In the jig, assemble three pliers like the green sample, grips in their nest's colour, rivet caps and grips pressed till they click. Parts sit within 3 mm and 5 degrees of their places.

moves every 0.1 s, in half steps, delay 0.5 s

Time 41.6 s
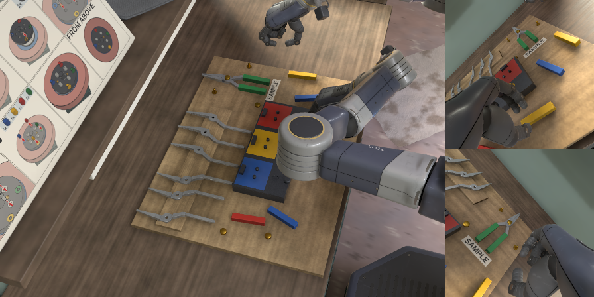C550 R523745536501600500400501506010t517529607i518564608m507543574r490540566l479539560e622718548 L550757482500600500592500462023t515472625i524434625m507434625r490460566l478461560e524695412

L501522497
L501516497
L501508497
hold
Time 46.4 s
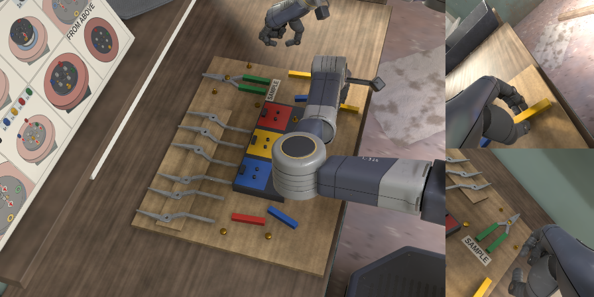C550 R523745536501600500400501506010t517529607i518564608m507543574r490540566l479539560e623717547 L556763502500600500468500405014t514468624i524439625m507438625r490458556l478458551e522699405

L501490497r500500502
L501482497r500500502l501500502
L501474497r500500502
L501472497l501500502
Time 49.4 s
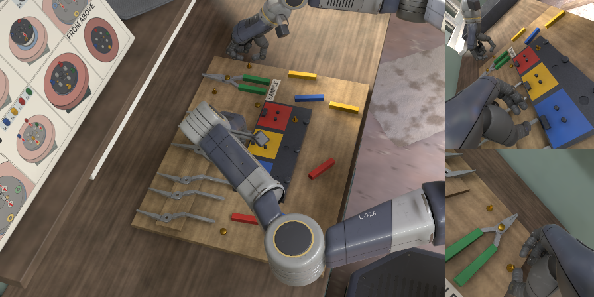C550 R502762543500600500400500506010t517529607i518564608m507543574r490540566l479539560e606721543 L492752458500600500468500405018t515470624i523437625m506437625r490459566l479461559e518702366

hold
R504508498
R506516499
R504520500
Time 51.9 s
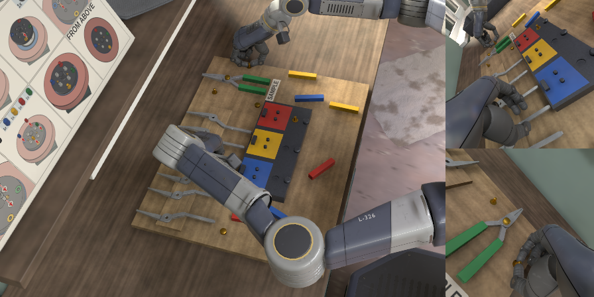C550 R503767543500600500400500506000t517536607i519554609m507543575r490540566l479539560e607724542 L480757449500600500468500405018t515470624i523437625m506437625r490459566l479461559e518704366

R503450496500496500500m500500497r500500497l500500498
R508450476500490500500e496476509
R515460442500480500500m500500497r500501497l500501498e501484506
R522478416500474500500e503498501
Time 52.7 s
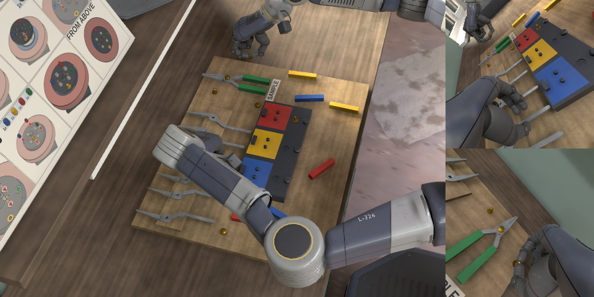C550 R503759542500600500400500503000t518536606i519553608m507544567r491540560l479540555e606720544 L480757449500600500468500405018t515470624i523437625m506437625r490459566l479461559e518704366

R525498397498468501500e485508492
R526500398500468500500r500501499
R526500398500468500500
R524498399500468500500
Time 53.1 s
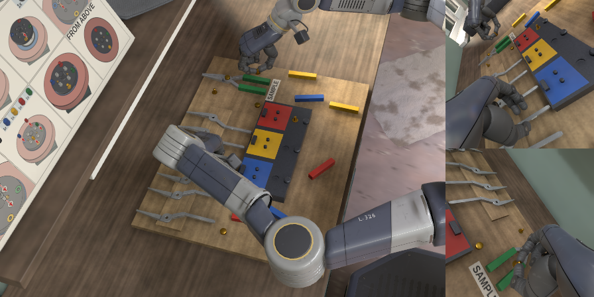C550 R508755521500600501402500480000t518536606i519553608m507544564r491541558l479541552e608720544 L480757448500600500468500405018t515470624i523437625m506437625r490459566l479461559e518704366

R524498399500468500500e464498487
R523502402499468498500e461498486
R522504409500470500500e461502482
R517512430500478500500e471508484
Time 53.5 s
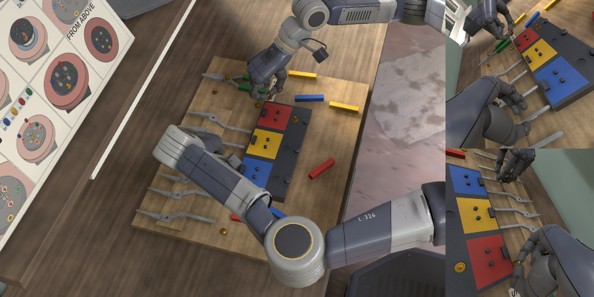C550 R512755502500600500409500459000t518536606i519553608m507545563r490542557l478542551e605722542 L480757448500600500468500405018t515470624i523437625m506437625r490459566l479461559e518704366

R511524460498488501500e488514486
R505526484498494501500
R504514495
hold
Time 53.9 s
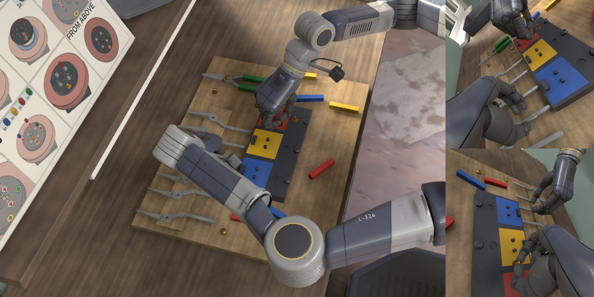C550 R518755480500600500422500438000t518536606i519553608m507545563r490542556l478542551e598723539 L480757448500600500468500405018t515470624i523437625m506437625r490459566l479461559e518704366

hold
hold
R499500503
R500504504
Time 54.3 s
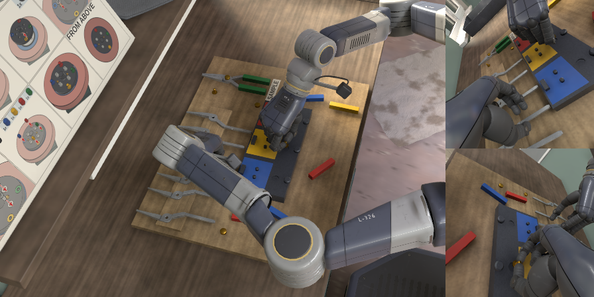C550 R520760467500600500431500427000t518536606i519553608m507545563r490542556l478542551e594725537 L480757448500600500468500405018t515470624i523437625m506437625r490459566l479461559e518704366

R502504504
R503506501
R502506499
R502506499
hold
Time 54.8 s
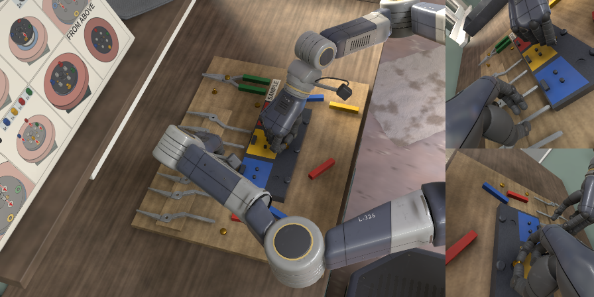C550 R521760467500600500432500427000t518536606i519553608m507545563r490542556l478542551e595725537 L480757448500600500468500405018t515470624i523437625m506437625r490459566l479461559e518704366

hold
hold
hold
Rt500503499i500497498r500501500
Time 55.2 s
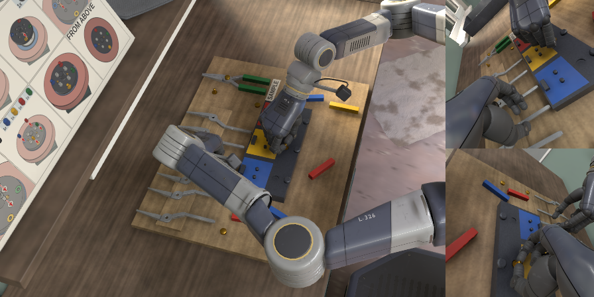C550 R520762467500600500432500427000t518536606i519553608m507545563r490542556l478542551e595726536 L480757448500600500468500405018t515470624i523437625m506437625r490459566l479461559e518704366

Rt500501499i500499499
Rt500499500i500501500r500499500
Rt500498500i500502500r500499500
Rt500496501i500503500
Rt500495500i500504500
Rt500493501i499509500m500499505r500500503l500499503
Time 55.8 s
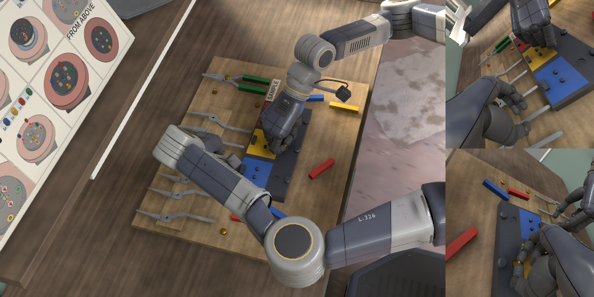C550 R520762467500600500432500427000t518536606i519553608m507545563r490542556l478542551e596727536 L480757448500600500468500405018t515470624i523437625m506437625r490459566l479461559e518704366

Rt500498500m500498507r500499504
Rm500498508r500499507l501498506
Rm499500506l500499503
Rm499501504r500499504
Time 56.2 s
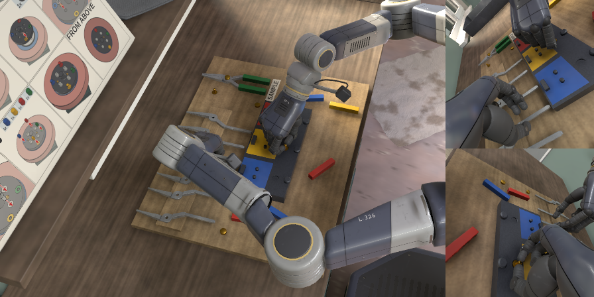C550 R520762467500600500432500427001t518534606i519555608m507545563r490542556l478542551e595727536 L480757448500600500468500405018t515470624i523437625m506437625r490459566l479461559e518704366

Rr500500502l500500502
Rr500500502
Rm500500501
Rl500500502
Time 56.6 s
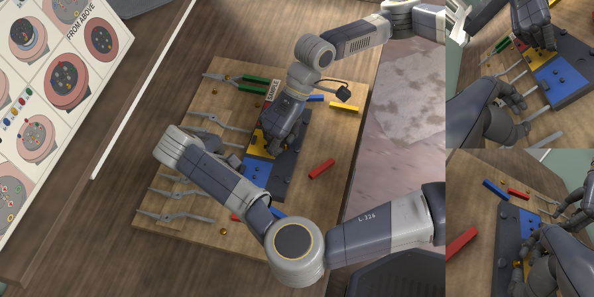C550 R520762467500600500432500427009t517529607i518563608m507543568r490541559l478541553e595727536 L480757448500600500468500405018t515470624i523437625m506437625r490459566l479461559e518704366

R502498499r500500501 L502500499
R502488499 L503508501
R502478499 L504516503501500502500
R502472499l501500500 L503520501
R502472499 L504520498
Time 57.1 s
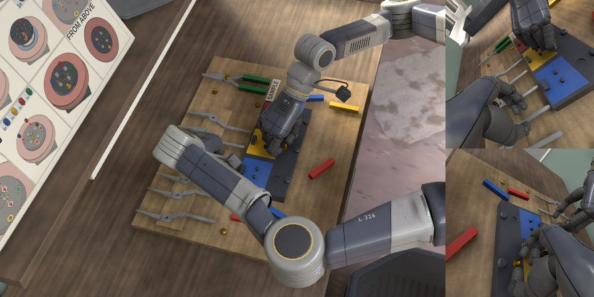C550 R520762467500600500432500427009t518530607i518564608m506543573r490540565l478539558e595727536 L480757448500600500468500405018t515470624i523437625m506437625r490459566l479461559e518704366

R502482499 L504516498
L502510499
hold
L503500501
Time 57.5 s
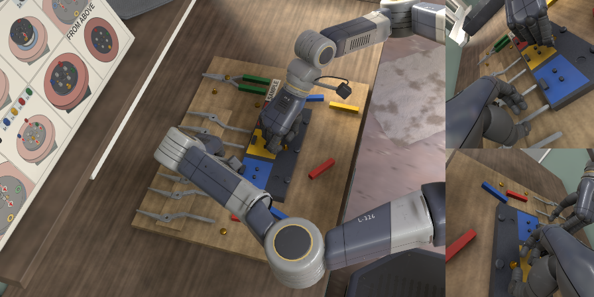C550 R520759468500600500431500427009t518530607i518564608m506543574r490540566l478539559e595726537 L480759449500600500468500405018t515470624i523437625m506437625r490459566l479461559e518705367

hold
hold
Lt500496500i500503500m500504500
Lt500495500i500504500m500505500
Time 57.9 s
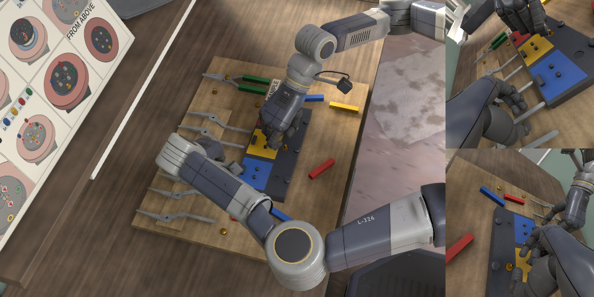C550 R520756467500600500432500427009t518530607i518564608m506543574r490540566l479539559e594724537 L480763449500600500468500405018t515470624i523437625m506437625r490459566l479461559e518707367

Lt500495500m500505500
Lt500496500i500504500m500505500
Lt500496500i500504500m500505500
Lt500496500i500504500m500505500
Lt500501500i500504500m500500499
Li500505500
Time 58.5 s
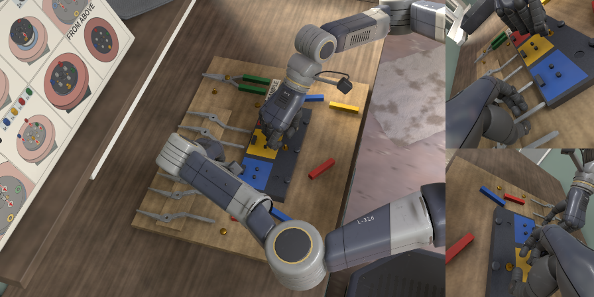C550 R520756467500600500432500427009t518530607i518564608m506543574r490540566l479539559e594724537 L480763449500600500468500405012t515467624i523439625m506440625r490459566l479461559e518707367

Lt500494498i500501499m500504498r500500499
Lt501485495i499503498m500508497r500500497l500500498
Lt502478492i498505497m500510496
Li498507498r500500497l501500497
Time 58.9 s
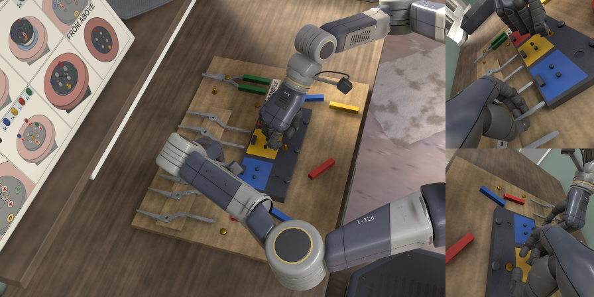C550 R520756467500600500432500427009t518530607i518564608m506543574r490540566l479539559e594724537 L480763449500600500468500405005t515464625i524443625m506444626r490459566l479461559e518707367

R497498504500502500500 L502496499i498508497m499510495r500500497
R482496525500512500500 L502488499t501482493l501499497
R463496549500524500500e501488506 L502476499r500500497
R450496567500534500500 L502460499l500500498
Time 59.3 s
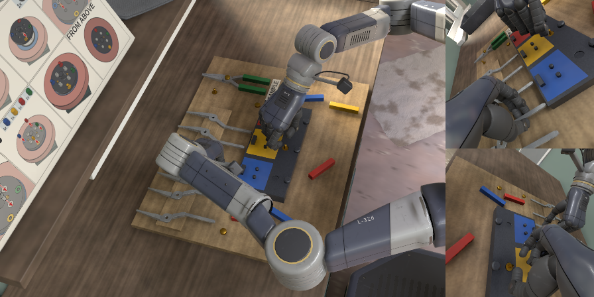C550 R520756467500600500432500427009t518530607i518564608m506543574r490540566l479539559e594724537 L480763449500600500468500405003t515463624i524445625m506445625r490459565l479461559e518707367

R442494578500538500500 L508446503t502482493r500499497l500500498
R437492583500540500500 L532450517e497476495
R437494583500540500500 L559460535501500502500e495476496
R437494583501540502500 L576478546i499507497m498510495r500499498l500499498e497486499
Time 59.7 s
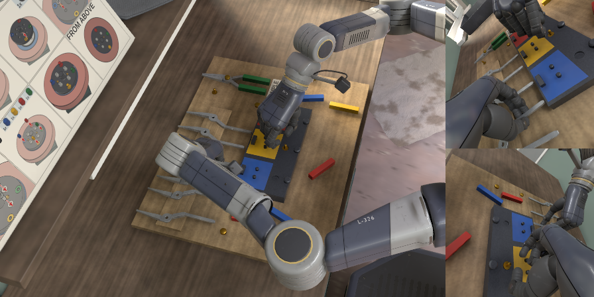C550 R519756470500600500429500430009t518530607i518564608m506543574r490540566l479539559e594724537 L480762449500600500468500405002t516462624i523445625m507446625r490459562l479461556e518707367

R437492583501540502500 L585492550501500502500e499494503
R437492583501540502500 L589498553501500502500
R438496580503540501500 L589498553502498504500r500499499l500499499
R441504576502536499500e464478487 L589500553
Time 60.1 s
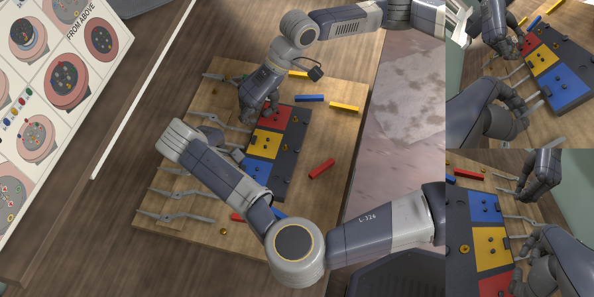C550 R508756484500600500414500449009t518530607i518564608m506543574r490540566l479539559e593721538 L481753449500600500469500405002t516462624i523445625m507446625r490459559l479460553e518702365

R446514569501532502500e466482486 L589498553501500502500e494486532
R465532545501522502500 L586498552501500502500e495482537
R486542521501512502500 L589498553501500502500e496484548
R498528505 L589498553501500502500e497486551
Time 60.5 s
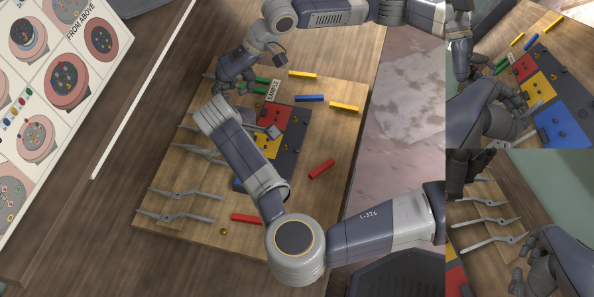C550 R493754503500600499403500477009t518530607i518564608m506543574r490540566l479539559e589717537 L498750460498600500468500405002t516462624i523444625m506446625r490458557l478459551e517700365

R502508499 L588498551502500504500e499482555
L582502548t501482494m500510495e502486555
L572508541e505490556
R501498497e496500497 L548520527e504502538
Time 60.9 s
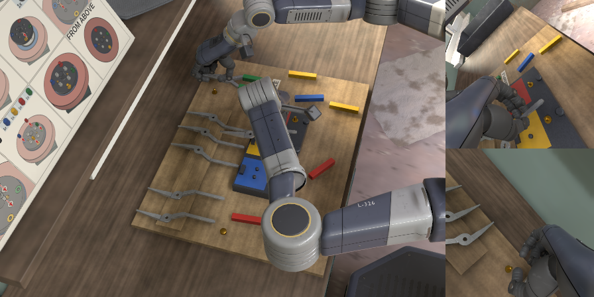C550 R480758519501600499400501504009t518530607i518564608m506543574r490540566l479539559e583714535 L519750473496600501469500405002t516462624i523444625m506446625r490457556l478458551e516697372

Re495502496 L523528510
L507518501
hold
hold
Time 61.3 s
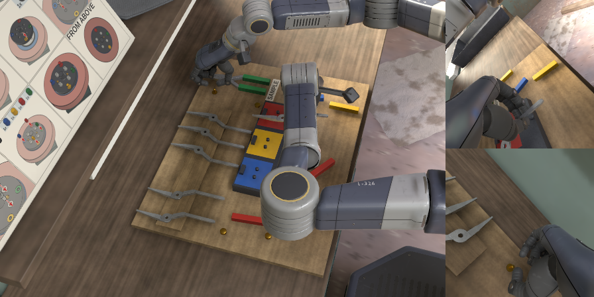C550 R480762520500600500400500506009t518530607i518564608m506543574r490540566l479539559e583716534 L535750484494600501469500405002t516462624i523444625m506446625r490457556l478458551e516693384

L502498499501500502500t500482493m498511494
hold
hold
L500498496502508504500
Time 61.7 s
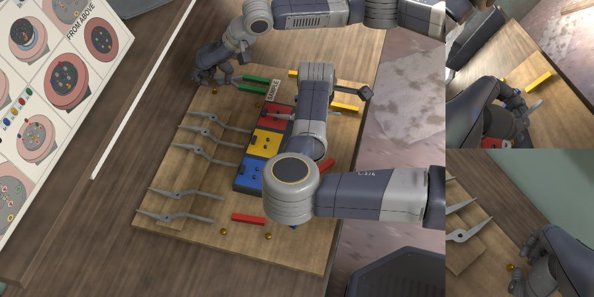C550 R480762520500600500400500506009t518530607i518564608m506543574r490540566l479539559e583716534 L544754489495600501469500405002t516462625i523444625m507446625r490457556l478458551e517694389

L500500496501516506500
L501504497500512504500
L504506498
L503510496
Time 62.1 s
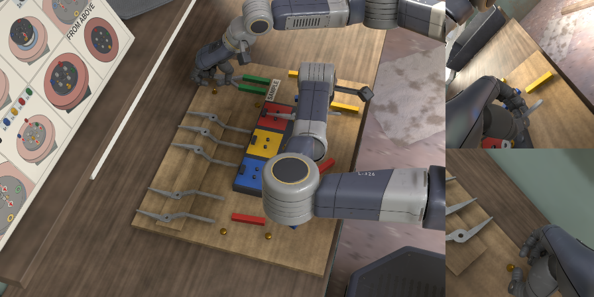C550 R480762520500600500400500506009t518530607i518564608m506543574r490540566l479539559e583716534 L544755489494600502469500405002t516462625i523444625m507446625r490457556l478458551e517694390

L501512497
L501512497
L502510499
L502506499
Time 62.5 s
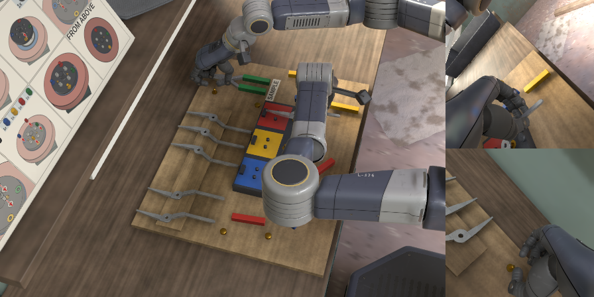C550 R480762520500600500400500506009t518530607i518564608m506543574r490540566l479539559e583716534 L544755489491600503462499407002t515462625i523444625m506446625r490457556l478458551e517695390

hold
hold
hold
Lt500491497i500503499m500506497
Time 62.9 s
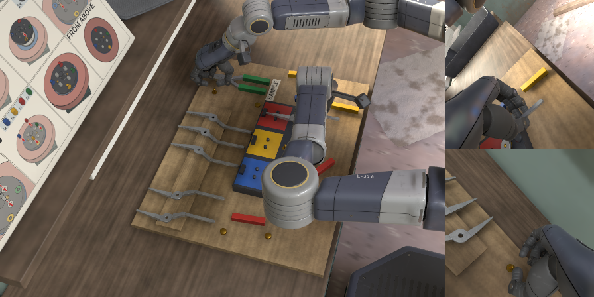C550 R480762520500600500400500506009t518530607i518564608m506543574r490540566l479539559e583716534 L544757489491600503462499408002t515462625i523444625m506446625r490457556l478458551e517696389

Lt501500500i500501500m500501500
Lt500501500i500498500m500498500
Lt500502500i500497500m500497500
Lt500503500i500496500m500496500
Lt499506500i500494500m500493500r500501502l500501501
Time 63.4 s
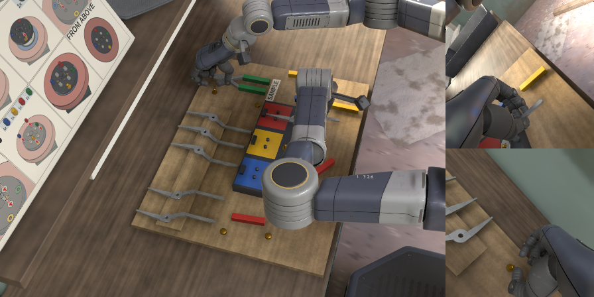C550 R480762520500600500400500506009t518530607i518564608m506543574r490540566l479539559e583716534 L544759489491600503462499407002t515462625i523444625m506446625r490457556l478458551e517697390

Lr500502504l501503503
Li500497500r500501503l501502505
Lr500501506
Lr500501505l500500502
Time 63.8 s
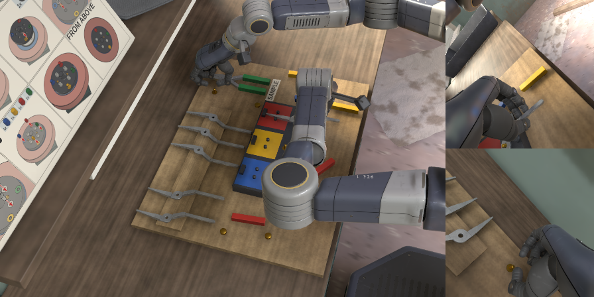C550 R480762520500600500400500506009t518530607i518564608m506543574r490540566l479539559e583716534 L544759489491600503462499407007t516465625i523442625m506443625r490457556l478458551e517697390

Lr500501505l500499503
hold
Ll500500503
hold
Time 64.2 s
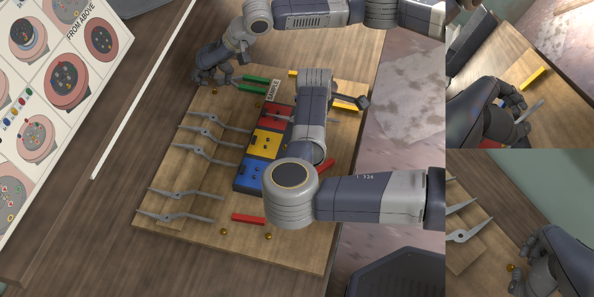C550 R480762520500600500400500506009t518530607i518564608m506543574r490540566l479539559e583716534 L544759489491600503462499407018t515470625i523437625m506437626r490459560l479461554e517697390

Lt500499500
R504502498 L501494497
R504510498 L501484497r500500501
R504518498502500499500 L501474497
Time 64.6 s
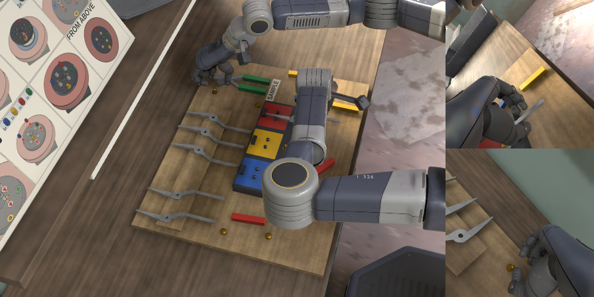C550 R480762520500600500400500506009t518530607i518564608m506543574r490540566l479539559e583716534 L544759489491600503462499407018t515470625i523437625m506437626r490460565l478460558e517697390

R504520498 L502470499
R504516498 L502476499
R502512499 L504488498
R501506497
hold
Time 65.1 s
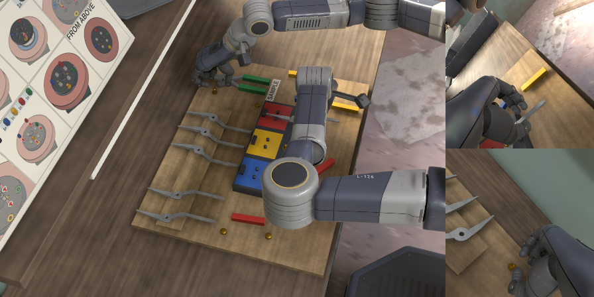C550 R480763520500600500400500506009t518530607i518564608m506543574r490540566l479539559e583717534 L544757489491600503462499407017t515469625i523437625m506437626r490460566l478461559e517696389

hold
hold
R502498499t500504500i500495500
Rt500505500
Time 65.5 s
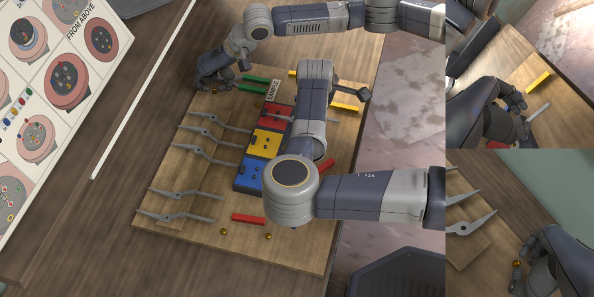C550 R480767520500600500400500506009t518530607i518564608m506543574r490540566l479539559e583719533 L544753489491600503462499407017t515469625i523437625m506437626r490460566l478461559e517694389

Ri500495500
Ri501494500
Rt500501500i501494500
Rt500501500i501494500
Rt500502500i501495499
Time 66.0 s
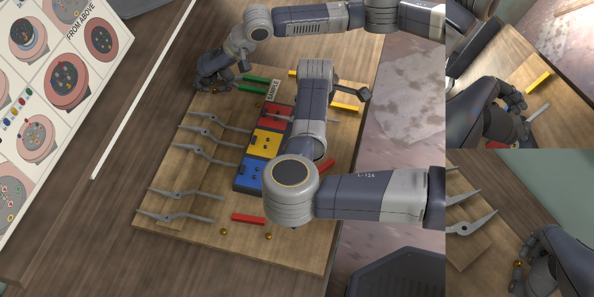C550 R480767520500600500400500506006t518532607i518562608m506543574r490540566l479539559e583719533 L544753489491600503462499407017t515469625i523437625m506437626r490460566l478461559e517694389

Rt500501500i500499499
Rt500501498i500498498r500500499
Rt500503497i500496497m500500497r500500497l500500498
Ri501495497 L497498495
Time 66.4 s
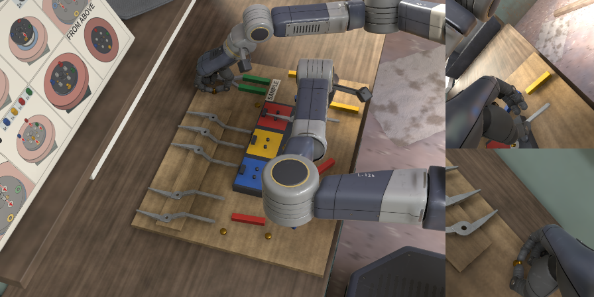C550 R480767520500600500400500506000t518535607i519556609m506543574r490540566l479539559e583719533 L544753489491600503462499407017t515469625i523437625m506437626r490460566l478461559e517694389

Rt501504499i501495498m500500497r500500497l501500497 L479498477e497502477
R501496497t501504499m500500497r500500497 L457496457499500498500e495504451
R501486497m500500497l501500498 L438496442499498498500e495506435
R503474496m500500497r500500497l500500498 L427496434501498497500e499512428
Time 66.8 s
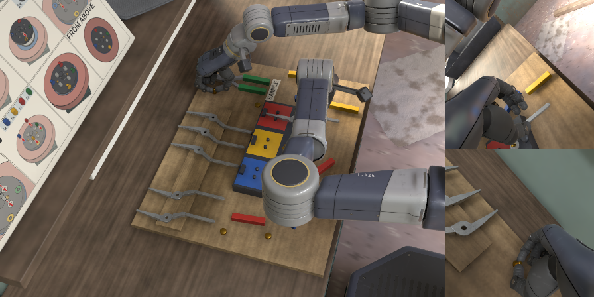C550 R480767520500600500400500506000t517535607i519554608m506543574r490540566l479539559e583719533 L544753489491600503462499407017t515469625i523437625m506437626r490460566l478461559e517694389

R504456495500498500500m500500497l500500498 L425496431500498496500
R505444488500494500500m500500497r500500497l500500498 L425496431498498496500
R519454458500484500500e502482508 L426496433499498498500
R536472427500476500500m500500497r499501497l500501498e509494509 L424496434499498498500
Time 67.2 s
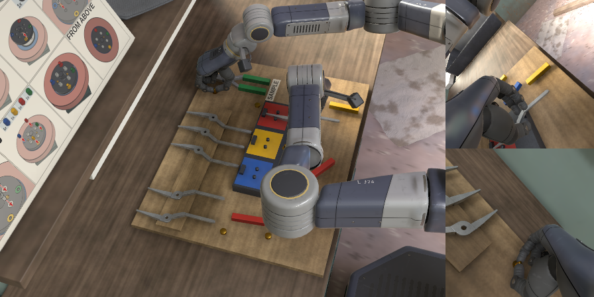C550 R480767520500600500400500506000t518536606i519552608m506543570r490540562l479539556e583719533 L539752485492600503462499408017t515469625i523437625m506437626r490460566l478461559e516695384

R543488410500470500500e512506505 L425496431499498498500
R544496402499468498500 L425496431498498496500
R545500402499468498500m500501499r500501499l500501499 L424496434498496496500e509506470
R545500402500468500500 L424496434e508500476
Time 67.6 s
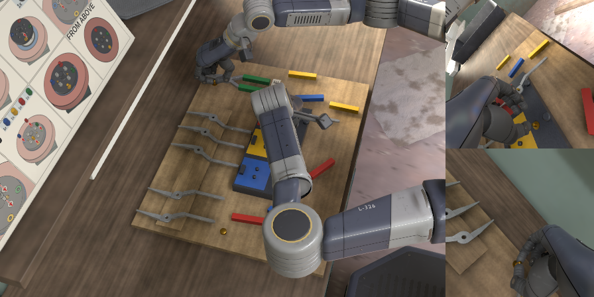C550 R481757518500600500400500502000t518536606i519552608m506544566r491540559l479540554e583716534 L520752468494600502464500407017t515469625i523437625m506437626r490460566l478461559e517698368

R545498402500468500500 L426496433497498499500e506498481
R545500402499468498500r500502499 L426496433497498499500e503500489
R545500404497468499500 L424496434499498498500e501500497
R545498404498468501500 L426496433498498496500e498498505
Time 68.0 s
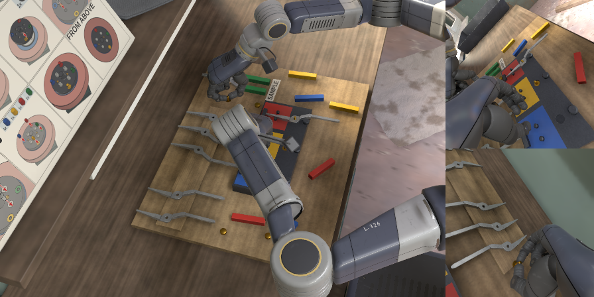C550 R489755501500600500402500483000t518536606i519552608m506544564r490541557l479541552e585716536 L506751455496600502465501406017t515469625i523437625m506437626r490460566l478461559e519701357

R545498402500468500500 L430502435e494498514
R545500402500468500500 L436510443499498498500e492500520
R543502410500470500500 L457526462
R538506421499474498500 L481538481
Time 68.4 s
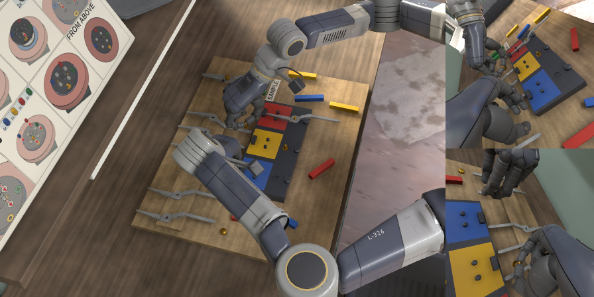C550 R499755477500600501410501457000t518536606i519552608m506544563r490542556l478541551e585719534 L487750439498600501467500406017t515469625i523437625m506437626r490460566l478461559e521701352

R526520446499482498500 L495528494
R516528474498490501500
R507520492
hold
